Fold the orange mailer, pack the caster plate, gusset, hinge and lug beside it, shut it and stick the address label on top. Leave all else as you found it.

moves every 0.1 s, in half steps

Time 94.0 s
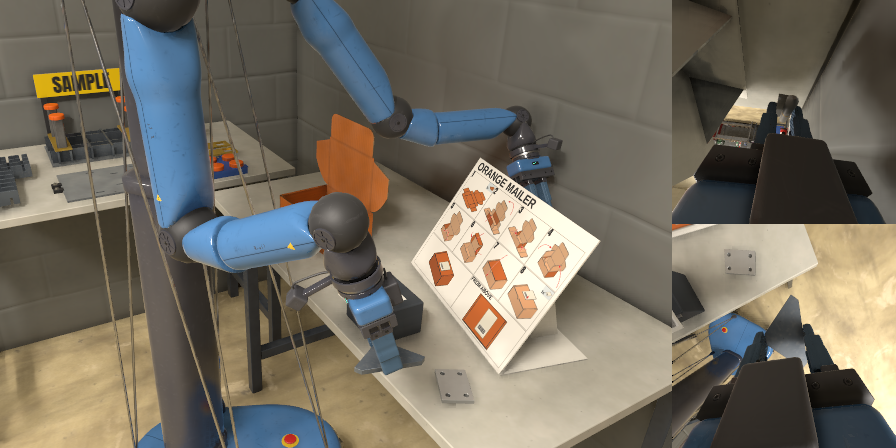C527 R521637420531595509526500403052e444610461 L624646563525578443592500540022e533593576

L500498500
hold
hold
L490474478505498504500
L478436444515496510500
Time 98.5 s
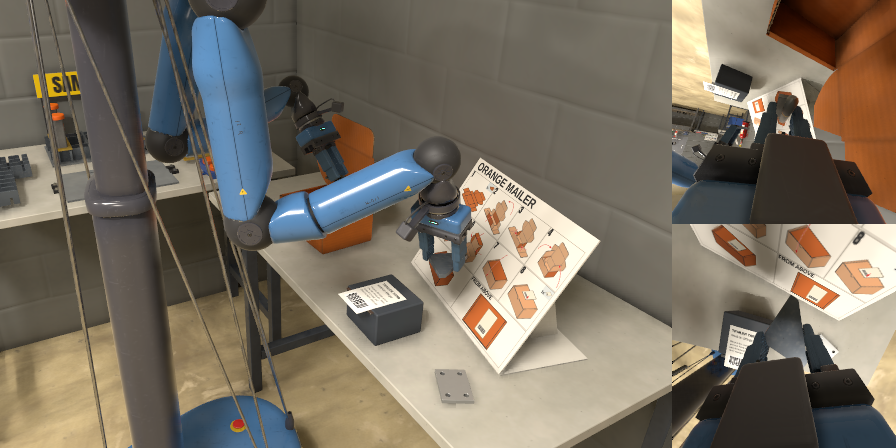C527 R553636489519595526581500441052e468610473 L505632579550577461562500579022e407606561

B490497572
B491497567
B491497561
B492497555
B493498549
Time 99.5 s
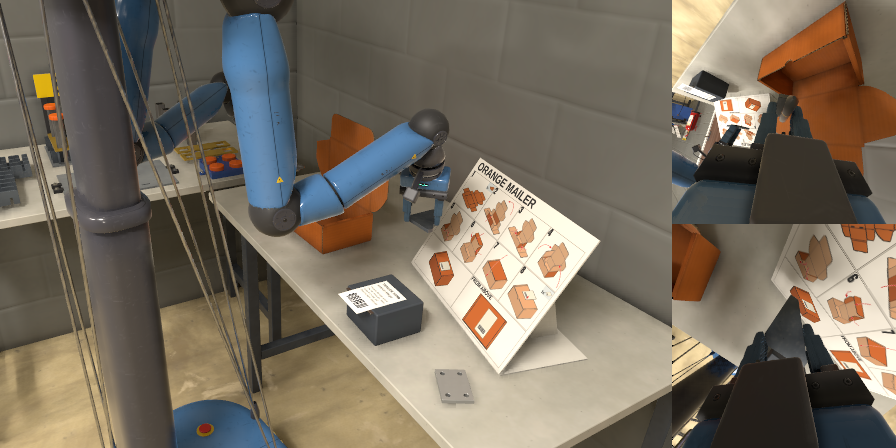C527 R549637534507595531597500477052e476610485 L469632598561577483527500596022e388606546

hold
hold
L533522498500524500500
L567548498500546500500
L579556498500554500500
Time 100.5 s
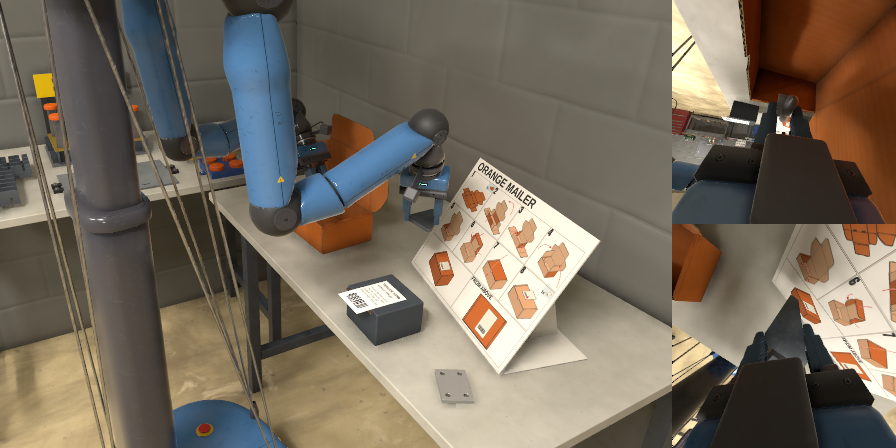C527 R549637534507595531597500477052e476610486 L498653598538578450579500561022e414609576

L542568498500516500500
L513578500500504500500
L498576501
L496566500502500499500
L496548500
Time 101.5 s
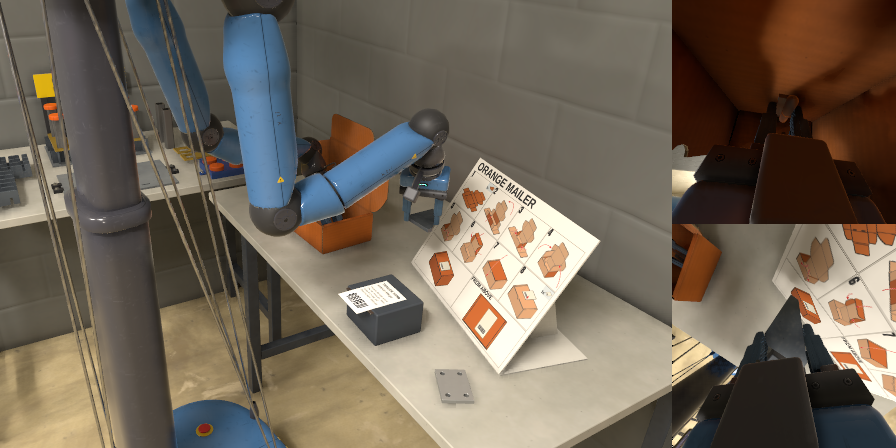C527 R549637534507595532597500477052e476610486 L504679597534578447584500554022e423607583

L498502501500500500510
L498502501500500500508
hold
hold
hold
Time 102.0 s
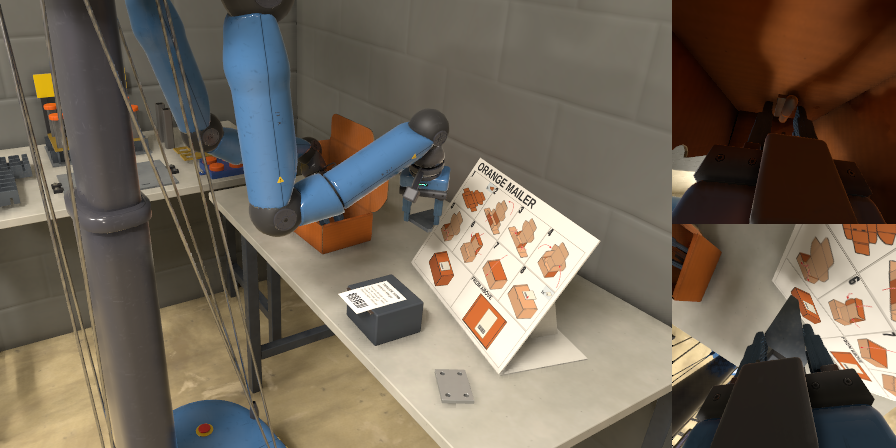C527 R549637534507595532597500477052e476610486 L504679597534578447584500554032e423607583

hold
hold
hold
R494500506500502500500 L499498498
R466508537503512505500 L499480498
R436516571505520509500 L500454500
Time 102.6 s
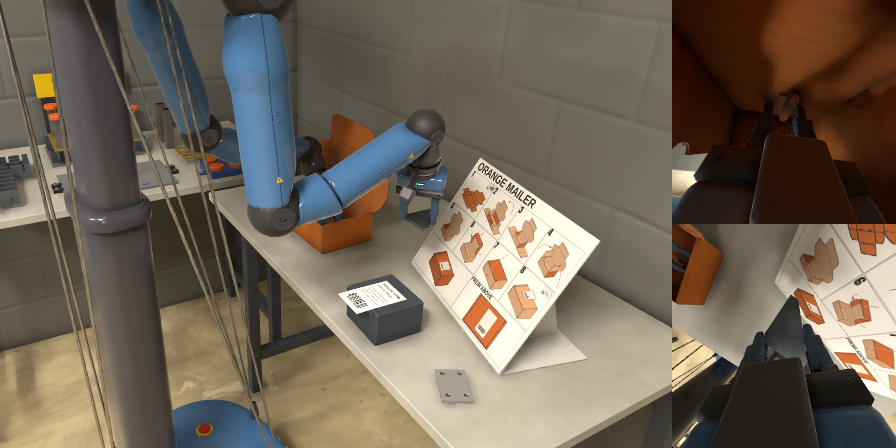C527 R546638538507595532596502473052e474610485 L504677597534578447584500555030e423607582

R423518585504520507500 L497422499
R422518586501518506500 L488402500503504501500
R423520585497516504500 L460410501516516500500
R424522587496512502500 L428432501530530500500
R428522589497510499500 L404460500538542500500
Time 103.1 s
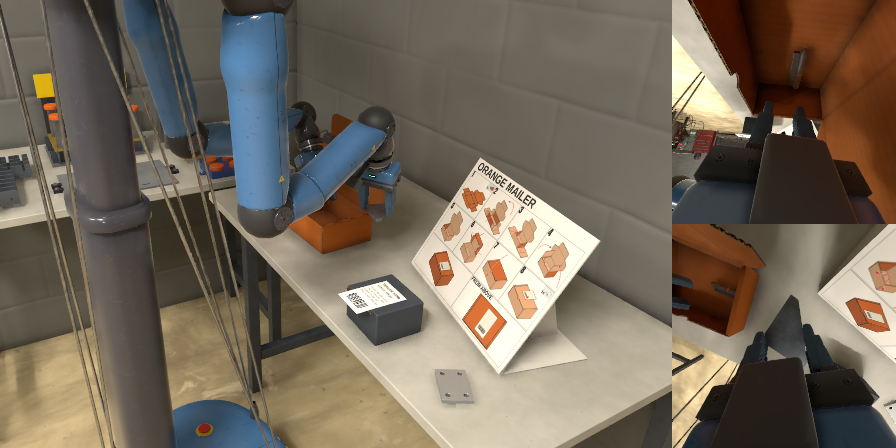C527 R525644561508595529590505458052e472610484 L495655598529584454590494544030e415609576

R428520589496512497500 L390484503543546499500
R429518591495516496500 L384494504547548499500
R432520592495518496500 L383496502548550501500
R434520595498522496500 L383496502548550501500
R436520596500526496500 L384496504548548501500
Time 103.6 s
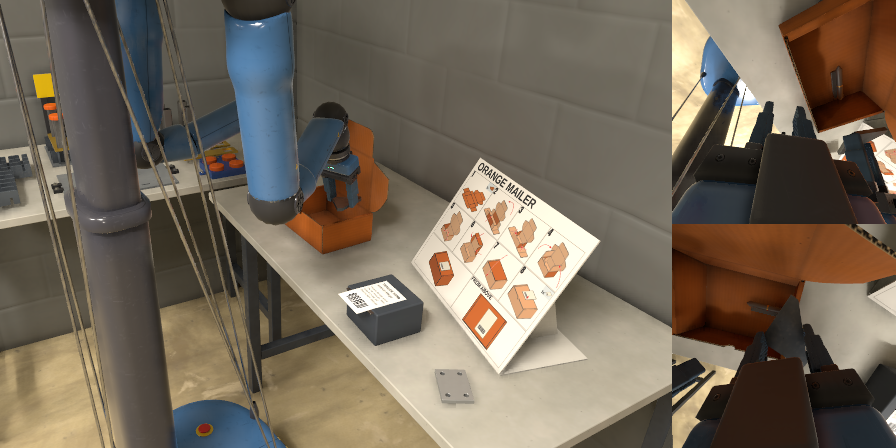C527 R507650584515596524584500445052e475609497 L467652598516597482599484500030e392609559

R438522595501532497500 L384496504548548501500
R440524594503536496500 L384496504548550501500
R441526596505540497500 L384496504548548501500
R443532588506540499500 L391494505546544500500
R465552553504526500500 L433496502530528500500
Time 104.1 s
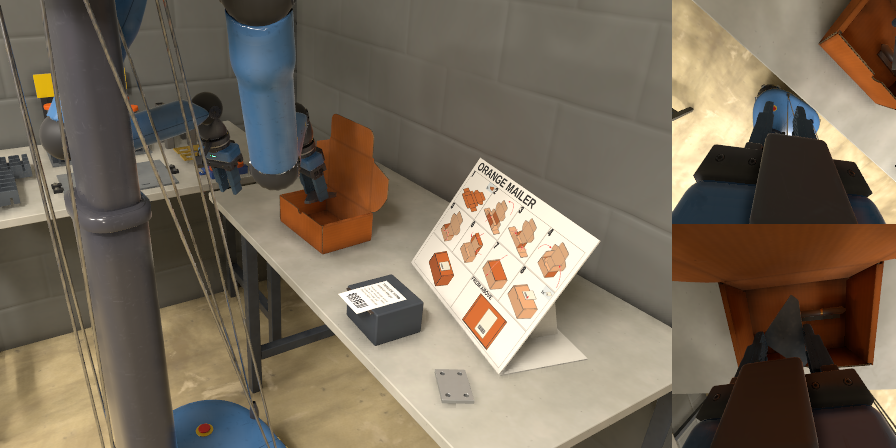C527 R489659612526595518558499419052e472602522 L433651600518596523585497448030e365593531

R489570517 L477498499512510500500
R503576501
R504568500
R504548500
R500528500
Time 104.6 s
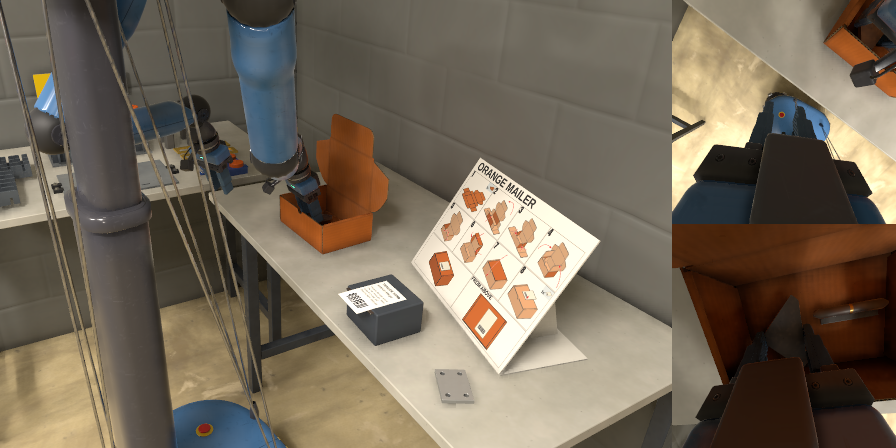C527 R488677615527595518555500416052e471599527 L430651599518595527583500444030e364590526

R499516498
R499510498 L499500498
hold
hold
R502500499
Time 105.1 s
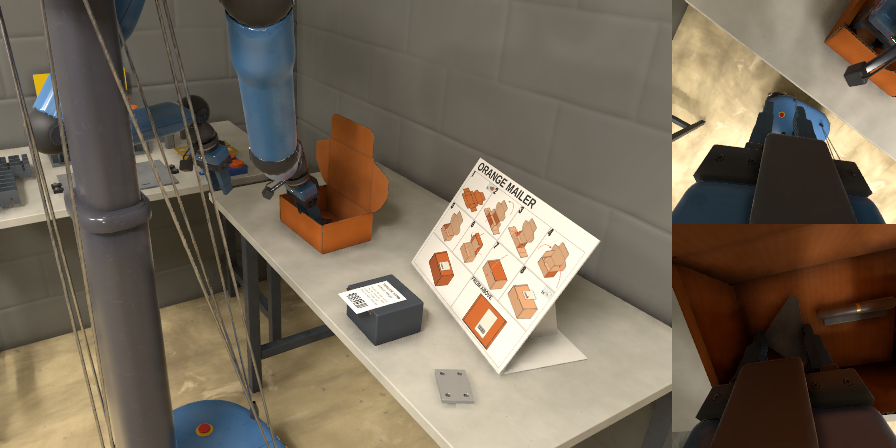C527 R487680615527595518555500416052e471598528 L430651599518595527583500444030e363590527

hold
hold
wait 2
L499498498
hold
hold
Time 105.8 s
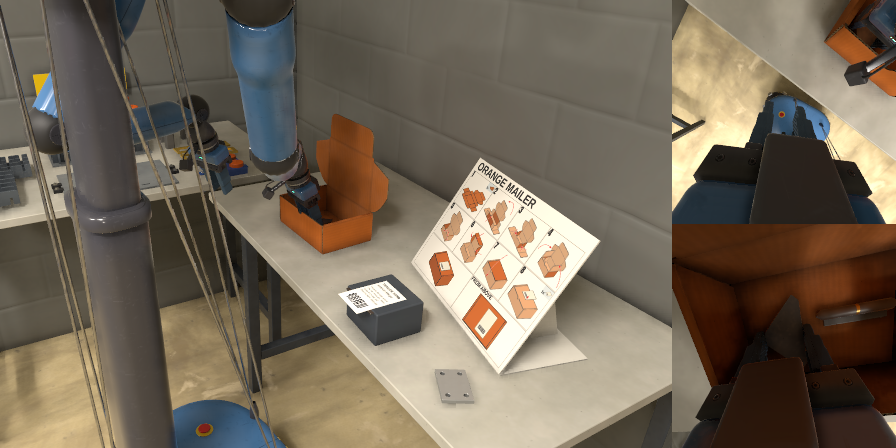C527 R488680615527595518555500417052e471598528 L430651599518595527583500444030e363589526

hold
R500502500500502500510
R500502500500502500507
hold
hold
hold
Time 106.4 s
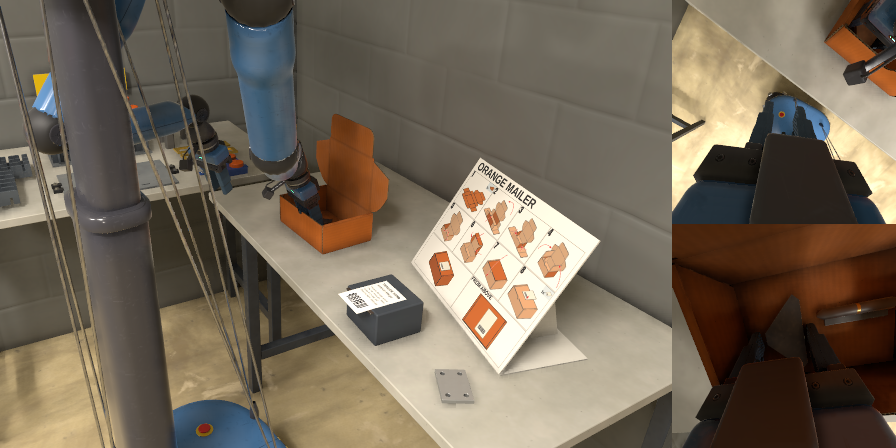C527 R488680615527594518554500416062e471598529 L430651599518595527583500444030e363589526

hold
hold
hold
R500490500
R500470500
R500436500
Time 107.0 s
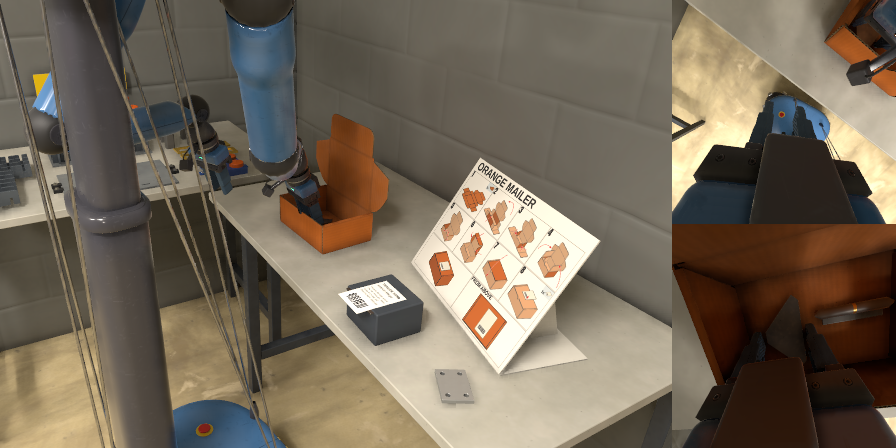C527 R488677615527595518554500416059e471599527 L430651599518595527583500444030e363589526

R501402497
R516396480500496500500
R537416448500490500500
R557446421500486500500
R570474407498484501500
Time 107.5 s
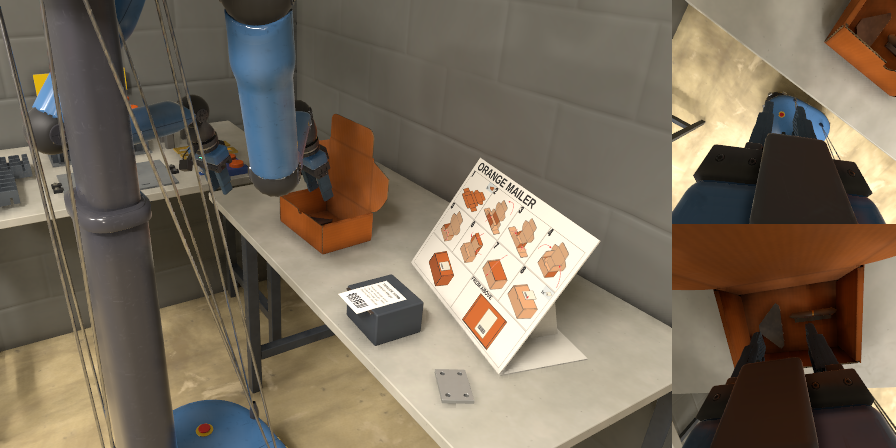C527 R495654604526594520560501420059e473605513 L430651599519595527583500444030e363589526

R573490401497482499500
R573494401499482498500
R573494401499482498500
R572494399499482498500
R572494399500484500500
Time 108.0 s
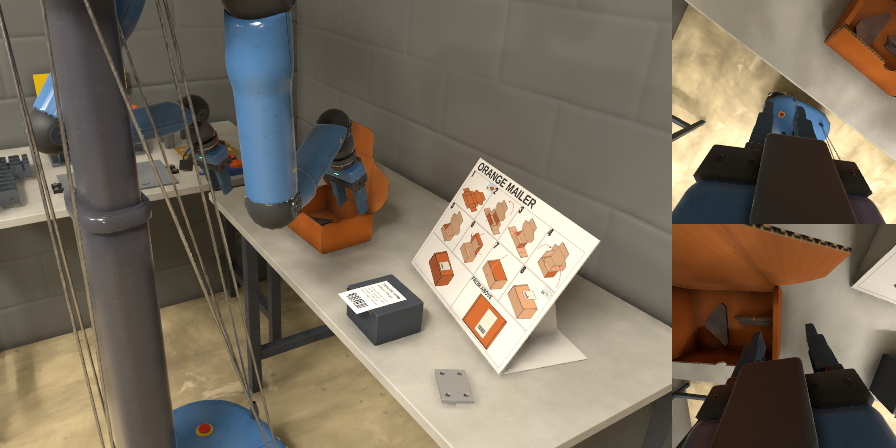C527 R515652577522595524573500432059e473610490 L430651599518595527583500444030e363589526

R573494401500484500500
R556496424499486498500
R526498465
R506500494
hold
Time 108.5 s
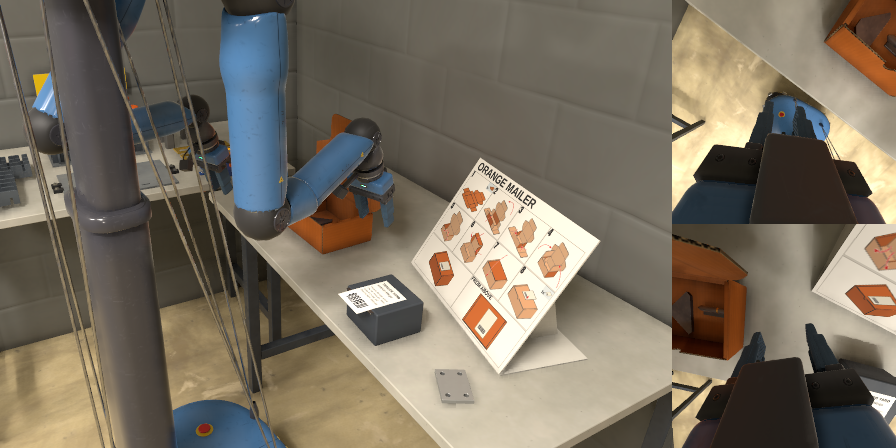C527 R527651561520595526579500439059e470610482 L430650599518595527583500444030e363589526

hold
hold
hold
R501498497
hold
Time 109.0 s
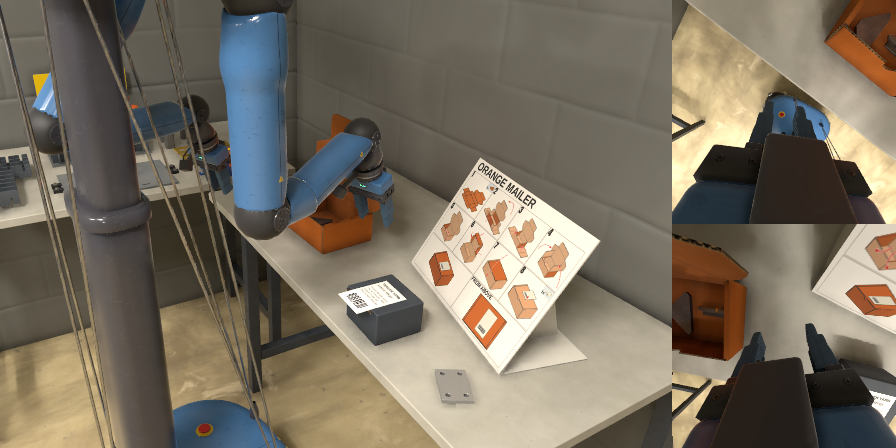C527 R527651561520595526579500439059e470610482 L430650599518595527583500444030e363589526

hold
hold
B500500498
B501500492
B503500483
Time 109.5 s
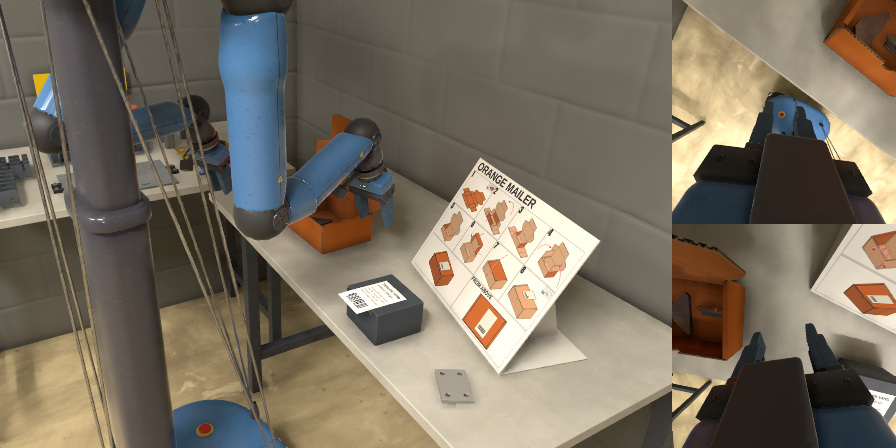C527 R527650560520595525578500438059e470610482 L431651599519595527582500443030e364589527

B505500474
B506500465
B507501457
B508501449
B509500442
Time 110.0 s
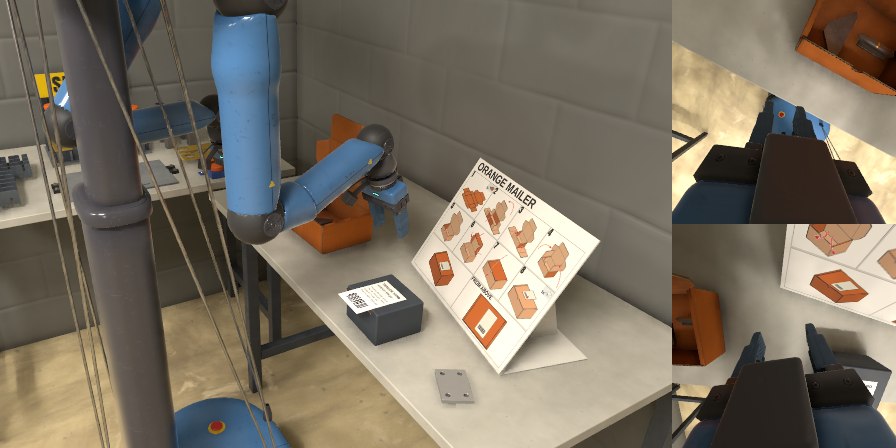C527 R536651547524595522568500427059e467610477 L446651599522595524573500432030e369589538

B510500436
B511500431
B512500427
B513500424
B513501421
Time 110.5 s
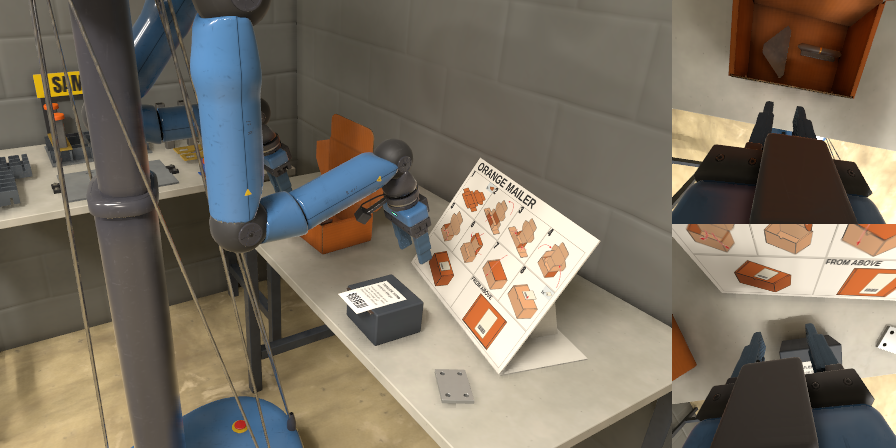C527 R546651518529595515546500411059e461610470 L474651593528595517552500415030e383589555

B513500420
B513500421
B512500422
B512500424
B512500428
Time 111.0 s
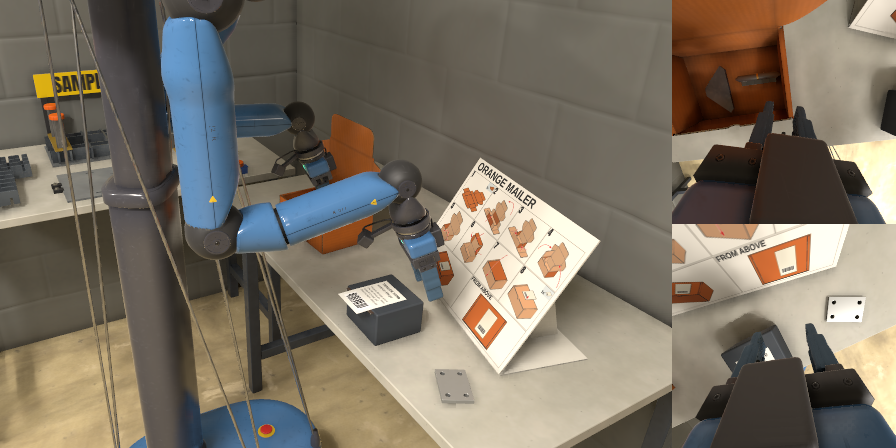C527 R547651485532595506517500402059e452610464 L501651578532595508524500403030e403589568

B511500432
B510500437
B509501444
B508501451
B506500458
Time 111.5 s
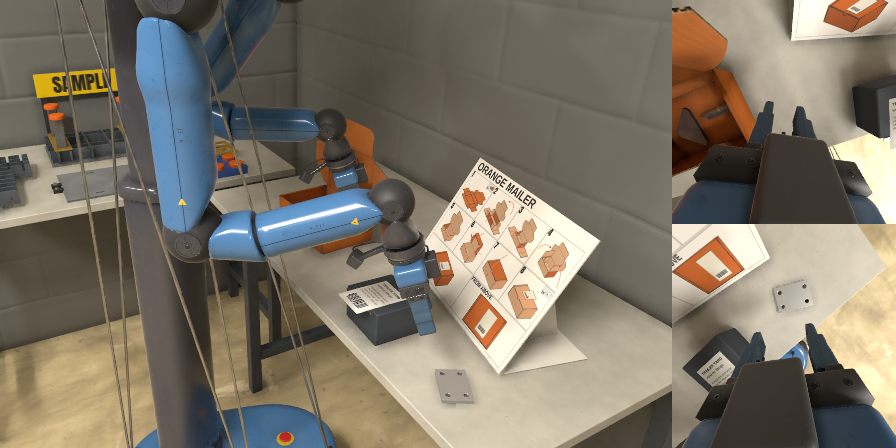C527 R542651460532595498494500400059e444610462 L518651561532595500501500400030e421589575

B505500467
B504500475
B503500484
hold
hold
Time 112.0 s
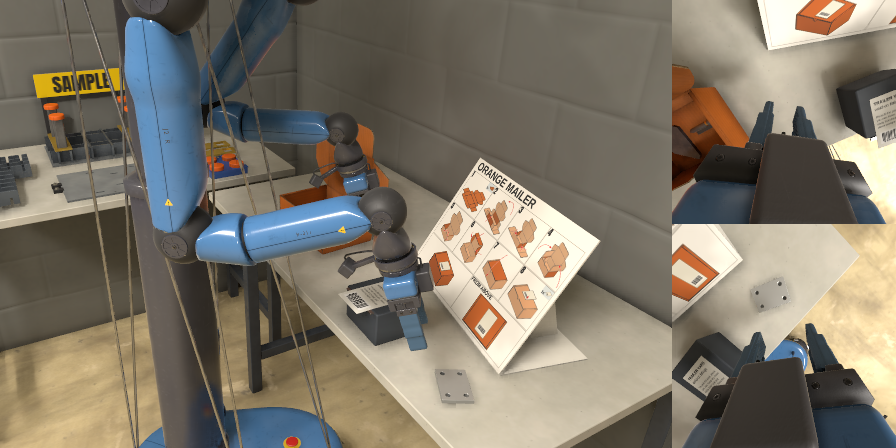C527 R538651451532595495486500401059e441610461 L523651554532595497493500400030e427589576

hold
hold
hold
hold
R536534508501492518535 L545490516518522508540
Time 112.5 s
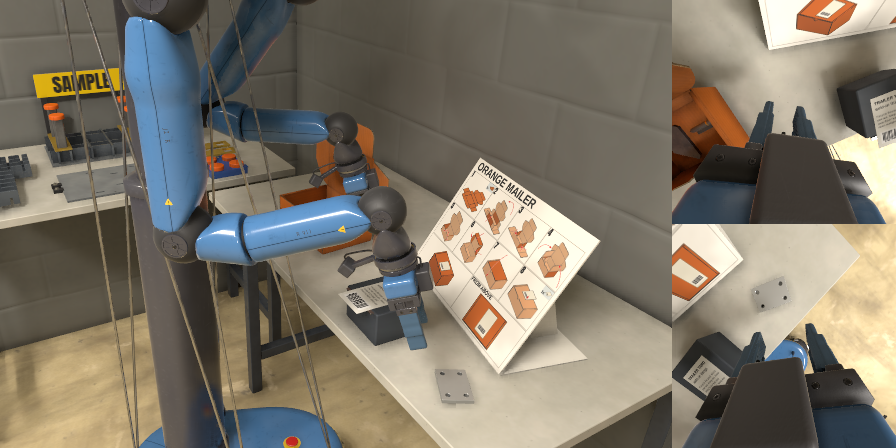C527 R538651451532595495486500401059e441610461 L523651554532595497493500400030e427589576

R568568515503484535500 L585482535536542517540
R578570517503482539500 L594490547535544522540
R569562514503484535500 L582504551528538526540
R552548512503488526500 L571510559524536528540
R522522506500494513500 L567514573518540529540
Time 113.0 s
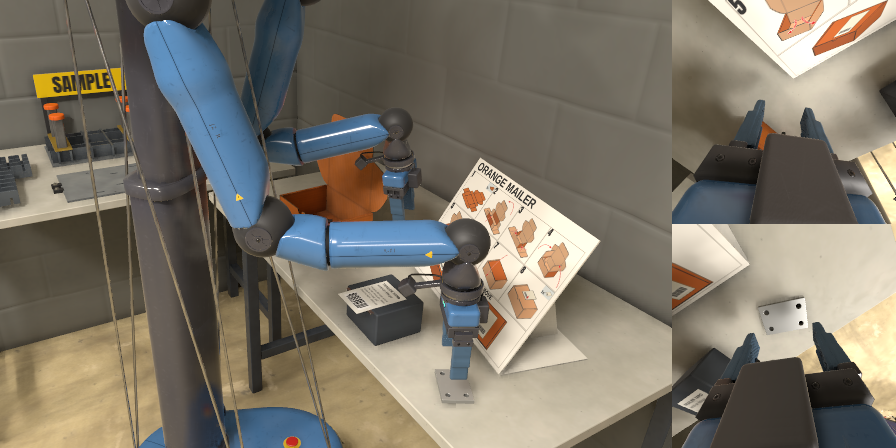C527 R557668455501600500500500400085e475604459 L545650567514598515454520414060e457606562

L569520581509544525500
L576522581501546518500
L585524577495546512500
L595524566490542503500
L604524553488538495500
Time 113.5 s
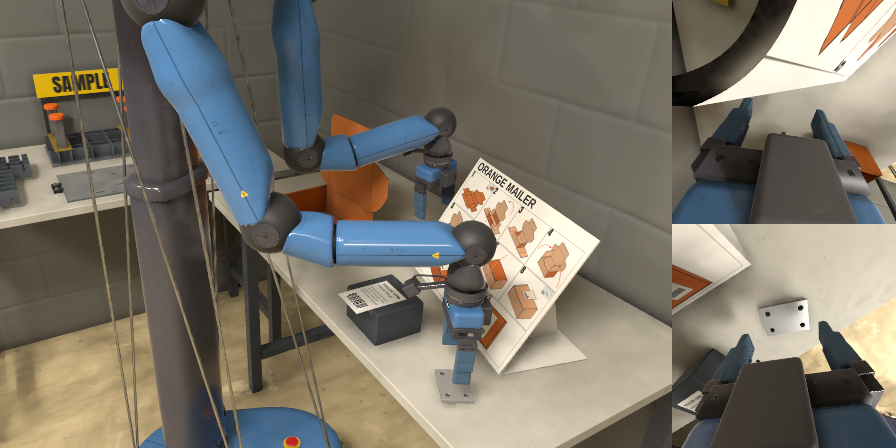C527 R556668455500600500501500400094e477604459 L567656588505599510420510441086e488610562

L610522538485532490500
L612520525480522488500
L614522508474512487500
L613526491471502489500
L605528475465490494500
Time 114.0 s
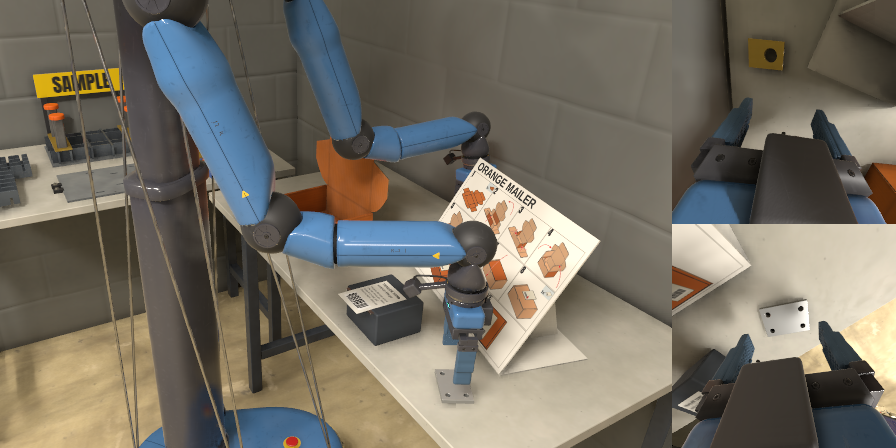C527 R556668455500600500501500400094e477604459 L598663593515598487411507454086e514604573

L589524467465482499500
L552514478478488498500
L516502491
L500498496499498498500
hold
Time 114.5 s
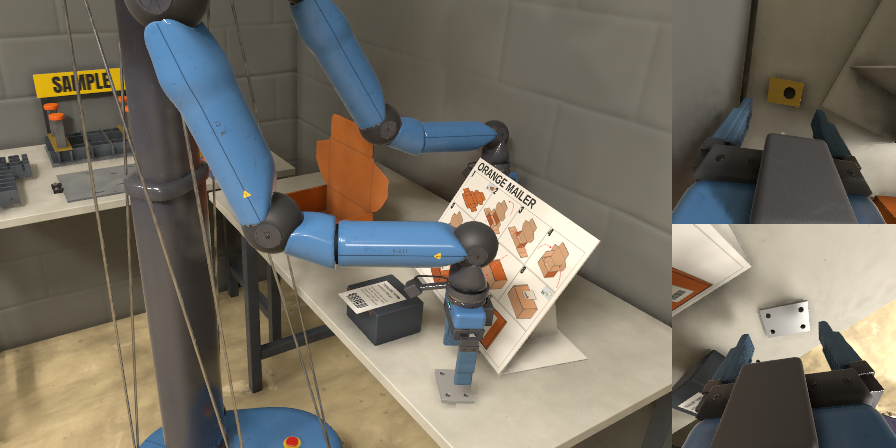C527 R557668455500600500501500400094e477604459 L610667589517595472415500447086e526598577

hold
hold
hold
L502502499
L502502499
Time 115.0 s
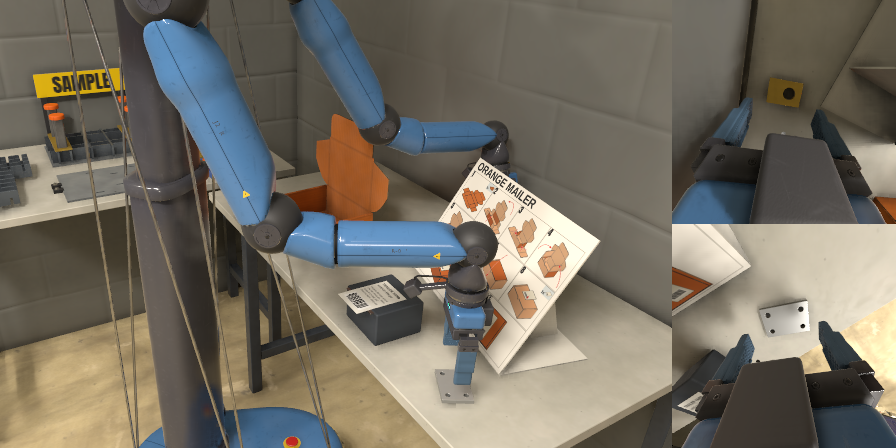C527 R557668455500600500501500400094e477604459 L610667588517595473416500446086e526598577

hold
hold
hold
hold
R503524496500498500500 L506522490
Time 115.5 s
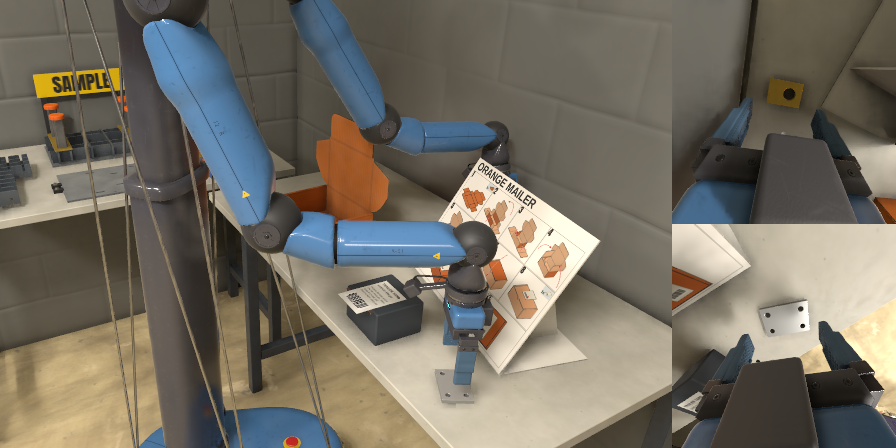C527 R556668455500600500501500400094e477604459 L610667588517595473416500446086e526597577

R503548494 L512544480
R502550495 L511548478
R501542497 L510542485
R502532499 L506532490
R500520500 L503522494
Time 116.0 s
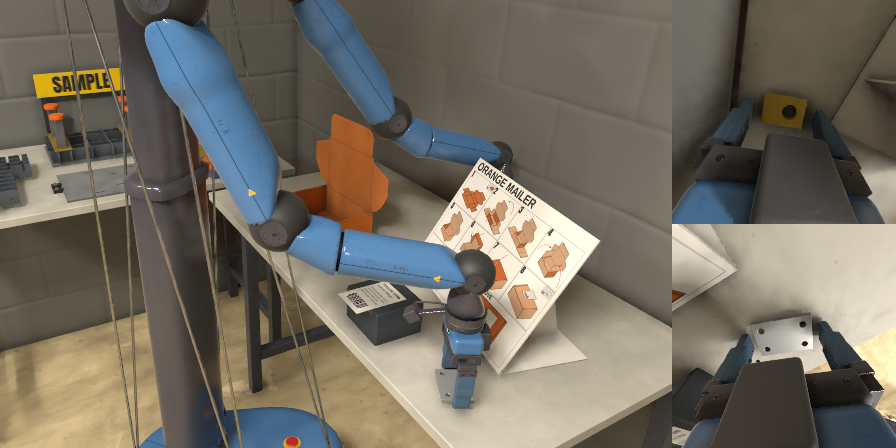C527 R557681454500600500502500400094e479603459 L613680584517595473416500446086e532594577

R498510501 L501512497
hold
hold
hold
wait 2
L498498501
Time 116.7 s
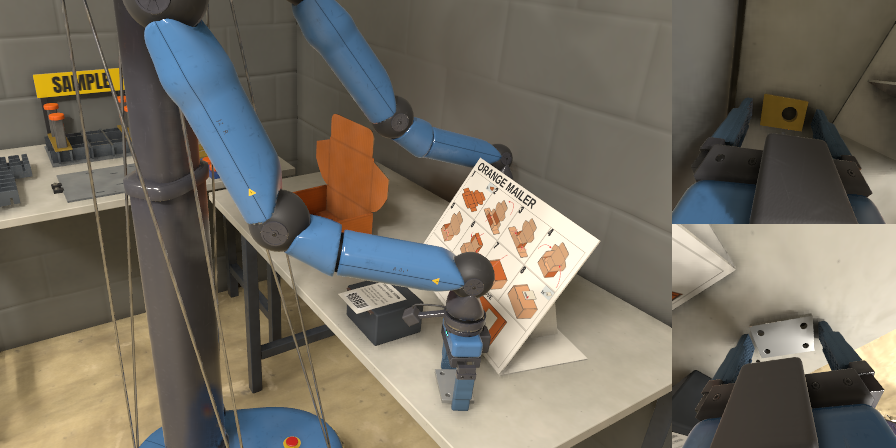C527 R557682454500600500502500400094e480603459 L613680584517595473416500446086e533593577

hold
L498498501
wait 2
R500500500500500500460 L499500498500500500460
R500500500500500500460 L499500498500500500460
R500498500500500500460 L500498500500500500460
hold
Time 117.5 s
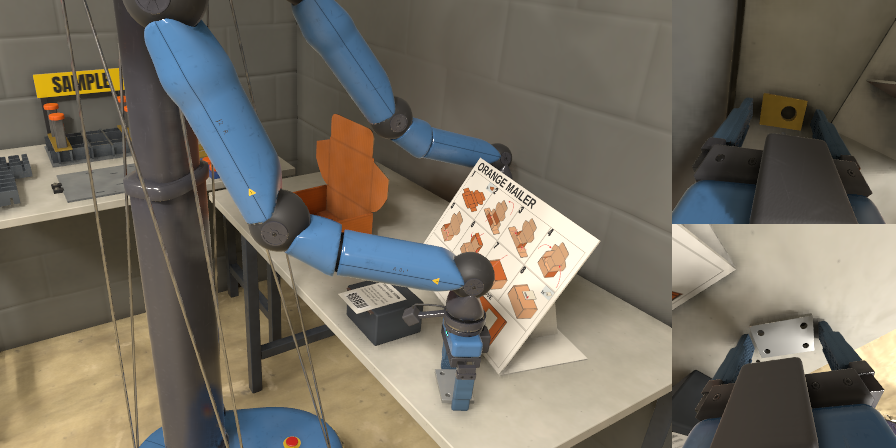C527 R557681454500600500502500400093e480602459 L613680583517595473416500446077e533594577

L500500500500500500460
R499500498500500500460 L500500500500500500460
R500500500500500500490 L500500500500500500490
R500500500500500500490 L500500500500500500490
R498500501502500499490 L500500500500500500490
hold
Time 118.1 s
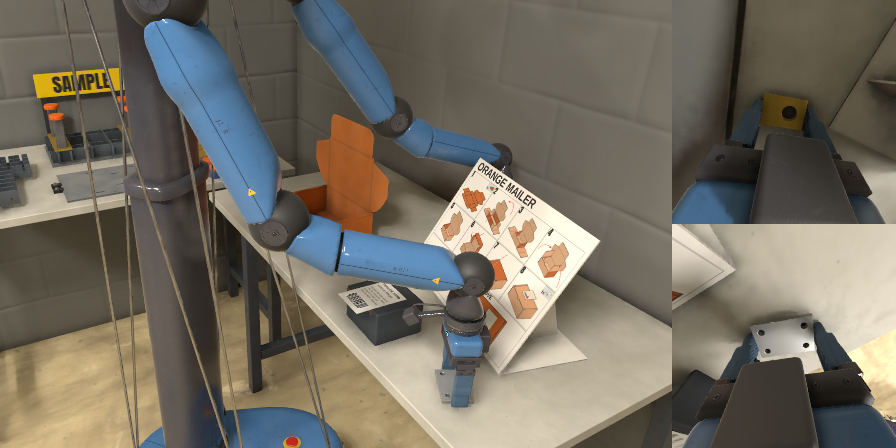C527 R557681454500600500502500400079e479603459 L613680584517595472416500446059e533594577

hold
hold
R500498500 L500498500
R500488500 L500486500
R500470500 L498470501
R502446499500500500500 L489446513
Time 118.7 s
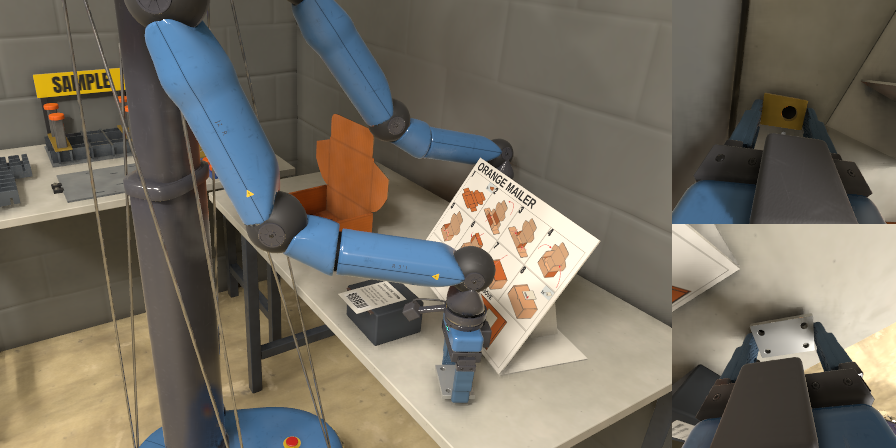C527 R557677454500600500502500400079e478603459 L613676584517595473416500446059e531595577

R493430499 L477428529503500501500
R455442504500508500500 L445430541522496511500
R416464509500514500500 L414440547542490523500
R397472511500516500500 L400442546546480518500
R392472511501516502500 L394440540541468507500
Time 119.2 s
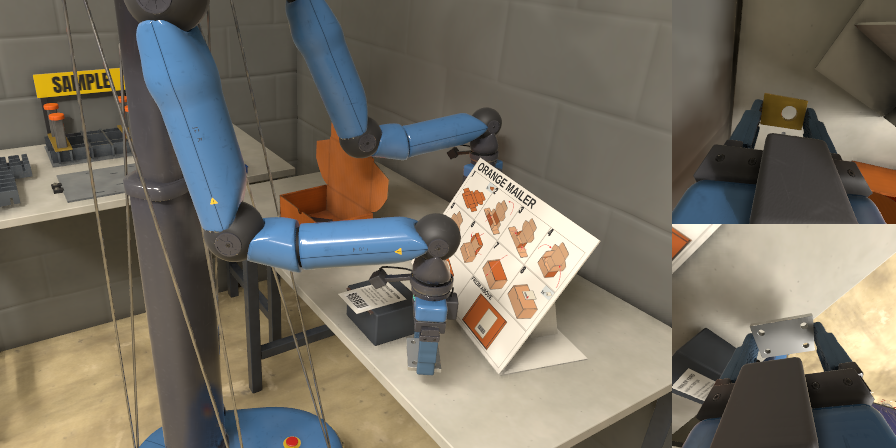C527 R539665456501600500492500400079e461608460 L594658595508600502422507438059e515604571

R392474511499516503500 L387450514527458499500
R392474511498518501500 L385464485511452496500
R393474513500518500500 L389478456502452495500
R393474513501516502500 L395484430494454497500
R395474512501516502500 L405486413493458499500
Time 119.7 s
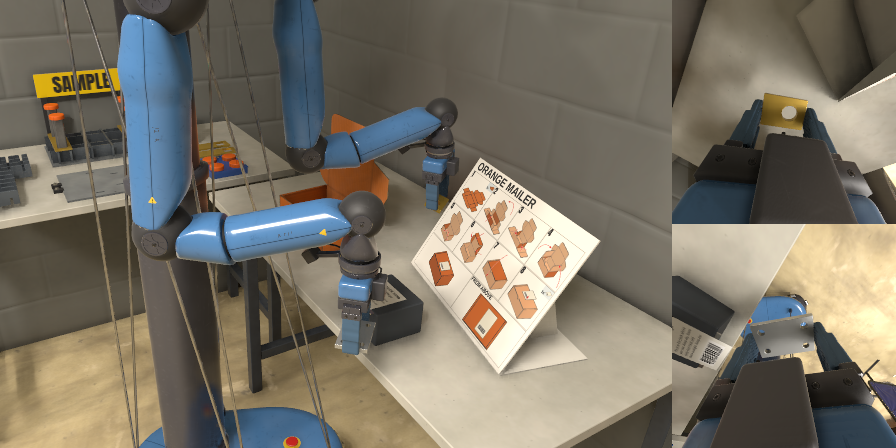C527 R509657459500600500476500403079e433610461 L564650585508599511456514411059e486610562

R394474510501518502500 L413486404494462501500
R394474510500518500500 L423488396493468499500
R399476512500516500500 L433490391494474497500
R436484508 L450496384492486490500
R477494504501502502500 L465502378491496484500
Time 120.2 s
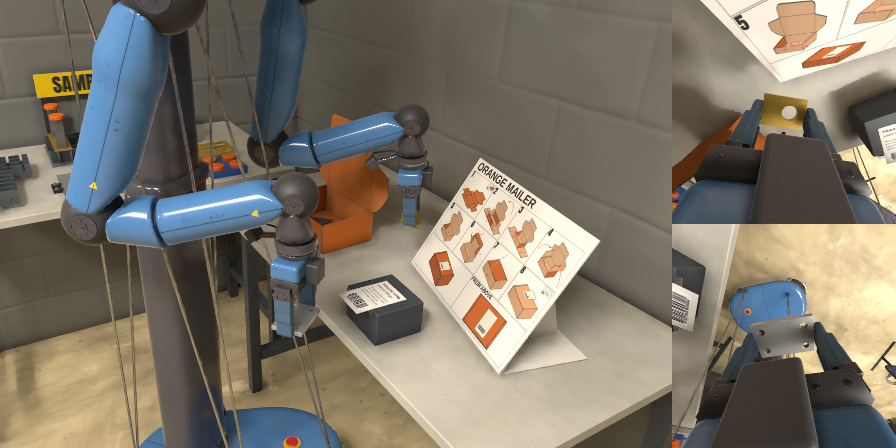C527 R486652461500600500464500407079e407603461 L546647555511599509478511403059e465608564

L478508373487506480500
L488512370483516477500
L488512370480522479500
L483510377476524481500
L486506421483516489500
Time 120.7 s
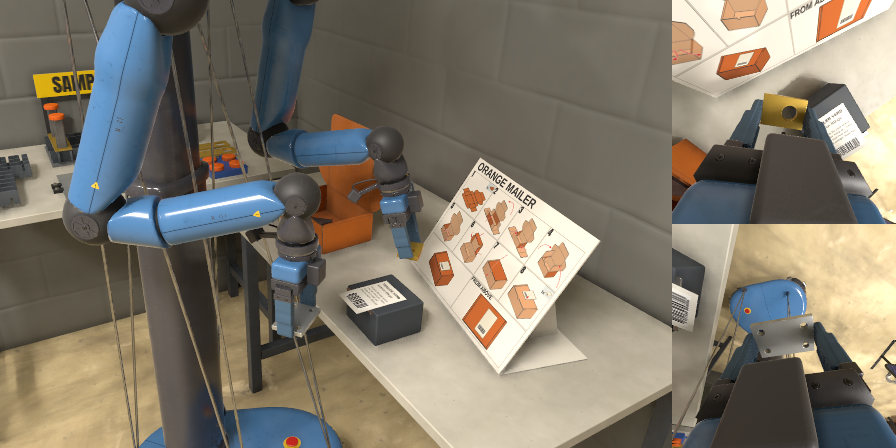C527 R486652461500600500464500407079e407603461 L542650522529595490465501406059e463607576

L493502470493506495500
L499500494
hold
hold
hold
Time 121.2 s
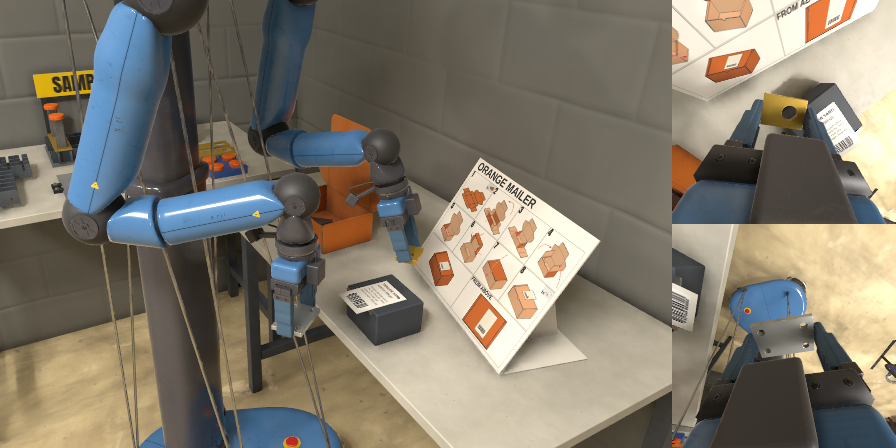C527 R486652461500600500464500407079e407603461 L542650520530595488464500407059e463606578

B499500502
B497502508
B494504518
R499496503 B490506528
B486507537
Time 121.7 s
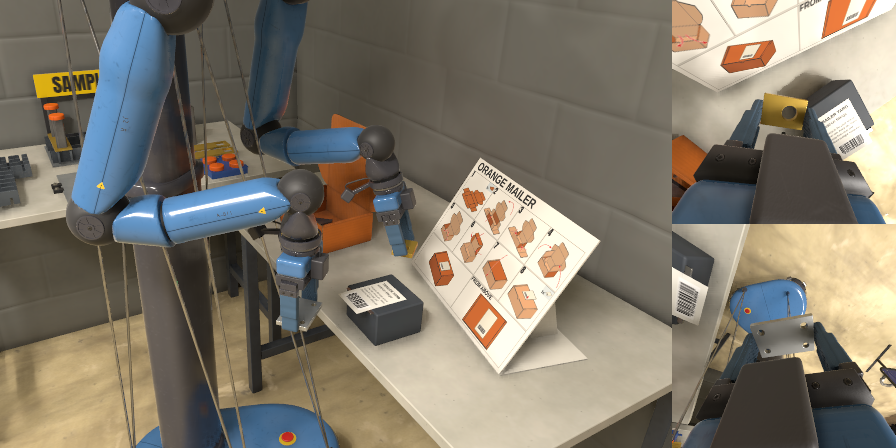C527 R488652467500600501470500405079e408603461 L539650529531595491470500405059e458607581

B483509546
B480511554
B478512561
B476512567
B474513572
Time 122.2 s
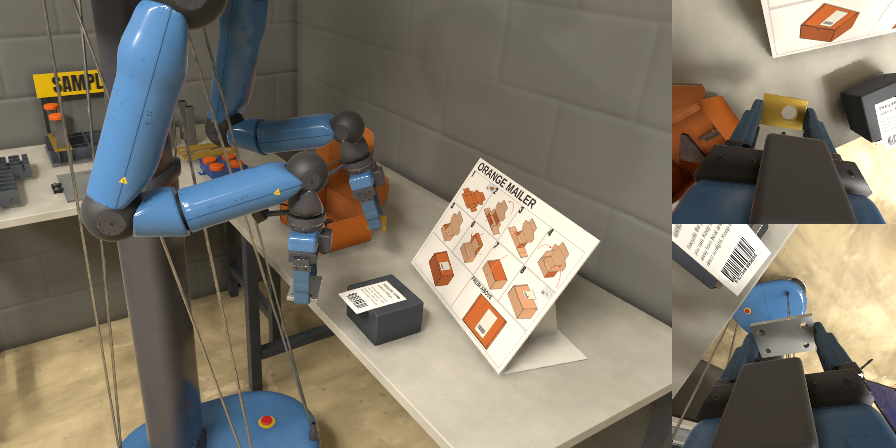C527 R489652488500600500493500400079e413603464 L525650561532595498493500400059e435606592

B472514575
B472514578
B472514578
B472514577
B472514576
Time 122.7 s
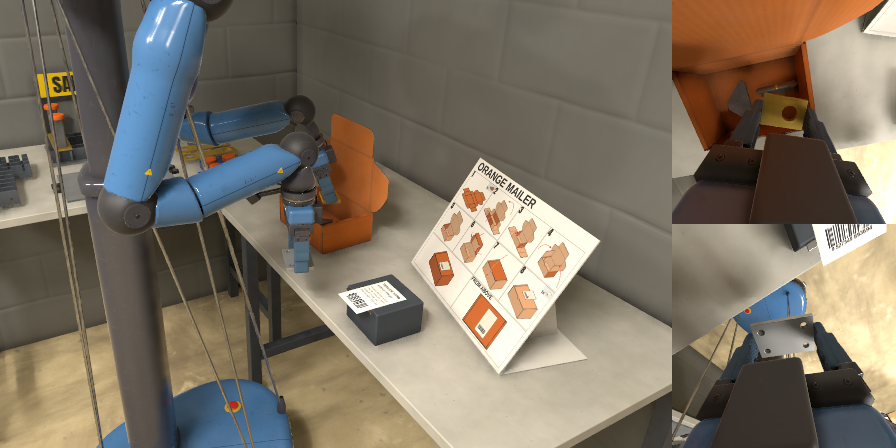C527 R483652515500600500522500403079e417603469 L496650595532595507522500403059e402606598

B473513573
B475513568
B478512562
B480510555
B483509548
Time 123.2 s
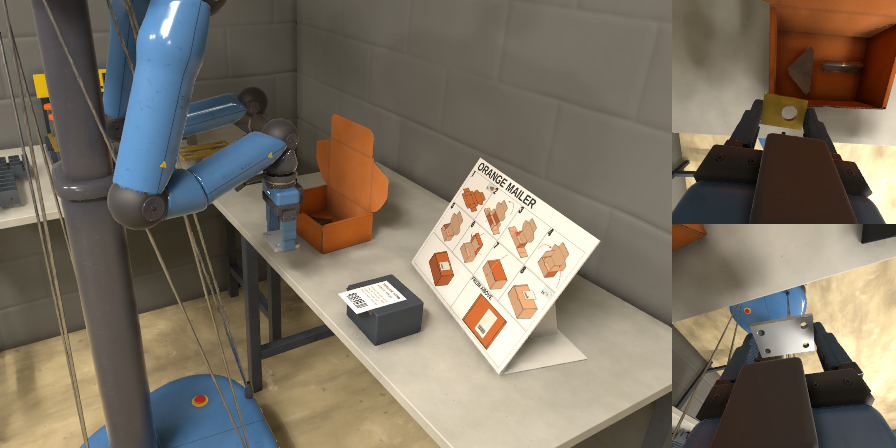C527 R472652535500600500545500411079e420603475 L465650615529595515545500411059e373606595

B486508540
B490506530
B493504520
B496502510
hold
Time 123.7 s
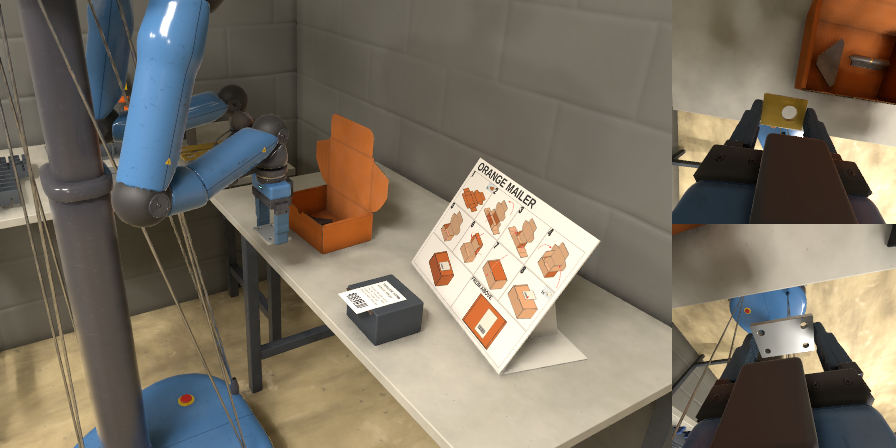C527 R468652541500600500553500415079e421603477 L454650620528595517553500415059e361606592

hold
hold
hold
hold
L505498497
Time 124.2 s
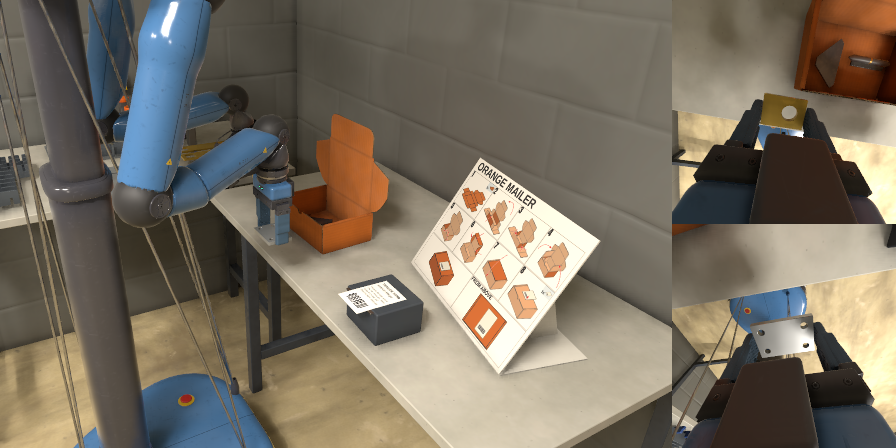C527 R468652541500600500553500415079e421603477 L455650620528595517553500415059e361606592

L542502486
L584506475
L605508468500498500500
L607508467
L604508469
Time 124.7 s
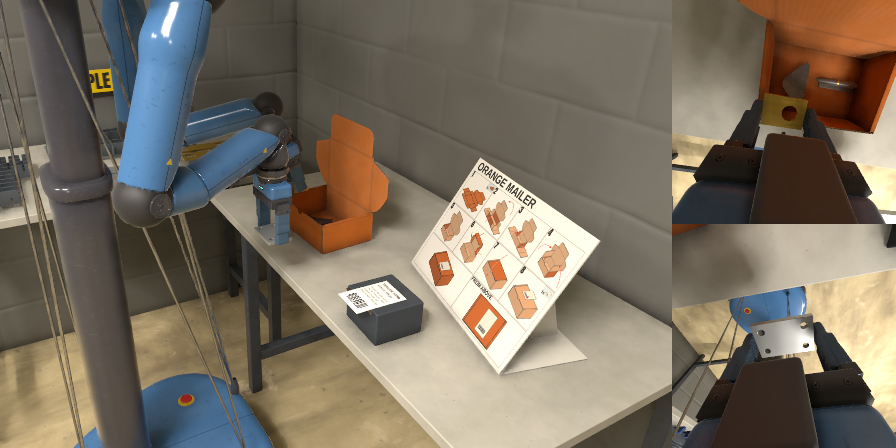C527 R468652541500600500553500415079e421603477 L479653613527595518554501416059e381610597

L601506468499498498500
L599506469
L599508469
L599518469
L589532472
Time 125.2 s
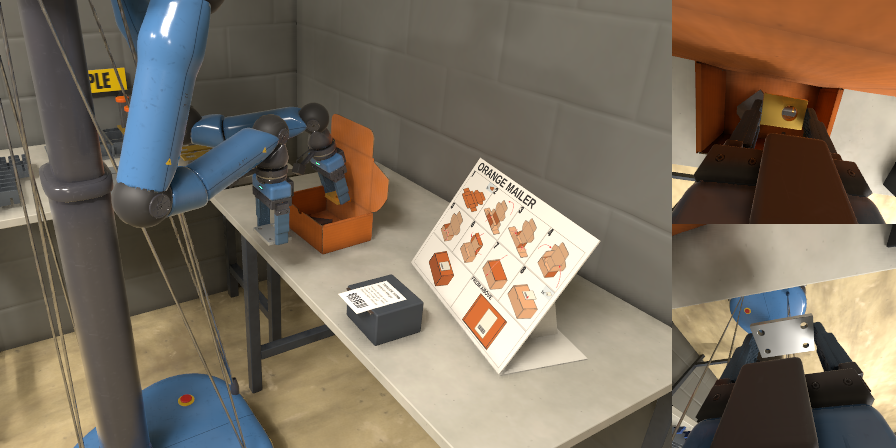C527 R468652540500600500553500415079e421603477 L507657604527595518555500416059e409607597

L555554484
L516572496
L496574502499498498500
L495566503
L496550502500500500500
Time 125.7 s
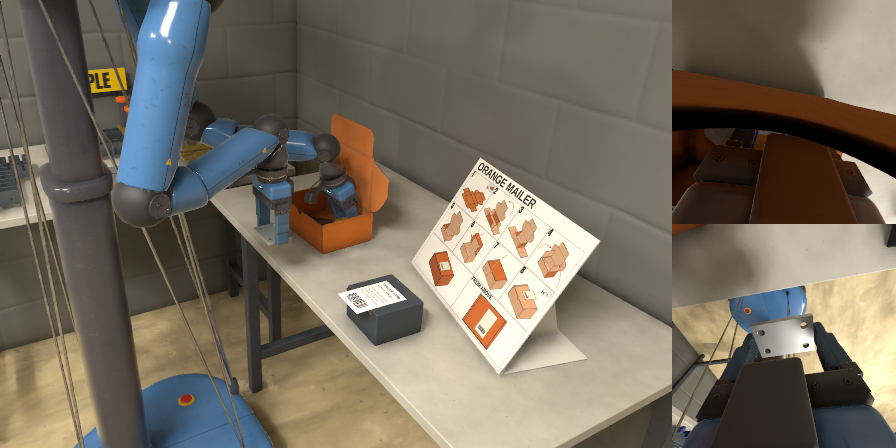C527 R468652541500600500553500415079e421603477 L511676603527595518555500417059e417605596

L498532501
L497518499
L497510499
L498504501
hold
